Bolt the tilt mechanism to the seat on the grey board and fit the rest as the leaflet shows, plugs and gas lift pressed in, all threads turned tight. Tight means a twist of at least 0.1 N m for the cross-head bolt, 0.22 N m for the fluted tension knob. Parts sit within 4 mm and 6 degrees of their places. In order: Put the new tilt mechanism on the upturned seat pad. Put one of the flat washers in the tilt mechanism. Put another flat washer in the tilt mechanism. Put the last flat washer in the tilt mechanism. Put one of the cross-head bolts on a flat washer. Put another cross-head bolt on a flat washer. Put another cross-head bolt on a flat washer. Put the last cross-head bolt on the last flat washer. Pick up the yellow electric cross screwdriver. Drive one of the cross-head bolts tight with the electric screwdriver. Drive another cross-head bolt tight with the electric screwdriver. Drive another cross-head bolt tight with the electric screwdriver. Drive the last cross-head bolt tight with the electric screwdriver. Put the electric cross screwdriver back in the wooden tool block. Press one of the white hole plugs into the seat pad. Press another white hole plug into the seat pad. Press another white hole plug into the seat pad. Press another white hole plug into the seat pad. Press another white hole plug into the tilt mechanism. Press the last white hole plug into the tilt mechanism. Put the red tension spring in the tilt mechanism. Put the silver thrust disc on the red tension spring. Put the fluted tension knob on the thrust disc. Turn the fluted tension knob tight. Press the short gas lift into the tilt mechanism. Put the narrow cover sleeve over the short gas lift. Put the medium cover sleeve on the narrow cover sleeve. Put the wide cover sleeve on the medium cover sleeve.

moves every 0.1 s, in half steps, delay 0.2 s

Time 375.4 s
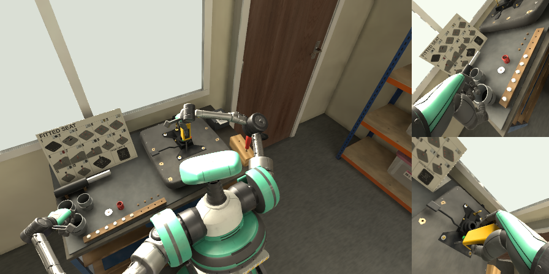C544 R470717484513599504461501592035t516521624i521571626m505571626r487570622l472586610e556694473 L365750375500600500501500400010t517471606i518435607m506457574r490460566l479461559e423708293

R482514492500506500500e482486490
R495504497500502500500e493494496
hold
hold
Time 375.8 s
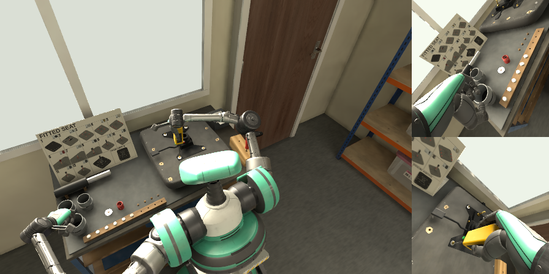C544 R467720482513599503465502594036t514521624i522571626m505571626r488571622l472586610e551690471 L365750375500600500501500400010t517471606i518435607m506457574r490460566l479461559e423708293

R498498495505500498500
R498502492508500498500
R498502495508498498500
R501498498
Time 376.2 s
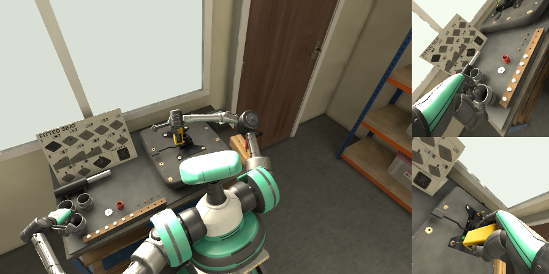C544 R466721481514599506465499594036t514521624i522571626m505571626r488571622l472586610e551690471 L365750375500600500501500400010t517471606i518435607m506457574r490460566l479461559e423708293

R501496498500500500500
hold
R500498500t502541484r501493498
R501504498
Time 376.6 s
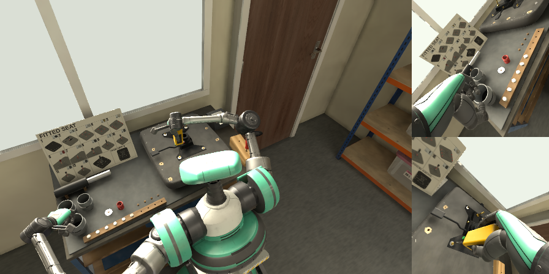C544 R466721481514599508465498594036t514521624i522571626m505571626r488571622l472586610e550690471 L365750375500600500501500400010t517471606i518435607m506457574r490460566l479461559e423708293

R501508498
R501510498
R501512498
R502514501
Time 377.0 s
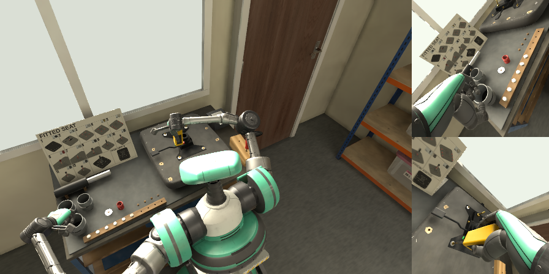C544 R466722481514599508465497594035t514521624i522571625m505571625r488572622l472586610e551690471 L365749374500600500501500400010t517471606i518435607m506457574r490460566l479461559e423708293

R501512503
Rt504541484i498478493r501493498
hold
hold
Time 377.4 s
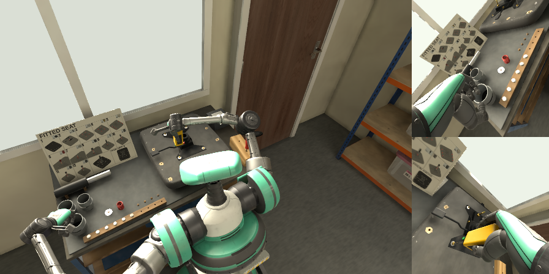C544 R466722481514599508465497594035t513521624i521571625m505572625r488572622l472586610e550690471 L365750374500600500501500400010t517471606i518435607m506457574r490460566l479461559e423708293

hold
R502510501t506541484m500487496
hold
R502510501
